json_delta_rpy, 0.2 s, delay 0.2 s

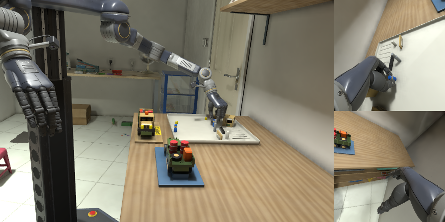R 400 -287 203, 0 0 -100, 100 0 0, 96, tips 15 -12 123, 21 106 124, 4 106 125, -13 107 122, -28 104 102. L 441 530 34, 0 0 -100, -96 29 0, 3, tips 15 -33 124, 16 -57 125, 6 -44 73, -10 -40 64, -21 -40 58. Base. Camera 928 -538 387, -57 78 -27, 80 60 6

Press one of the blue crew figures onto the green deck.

{"left": {"position": {"x": 0.2, "y": -1.4, "z": 43.6}, "grip": 0.00, "middle": {"middle_x": 0.0, "middle_y": -0.1, "middle_z": -1.5}, "ring": {"ring_x": 0.1, "ring_y": 0.4, "ring_z": -0.9}, "little": {"little_x": -0.5, "little_y": 0.0, "little_z": -1.3}}}
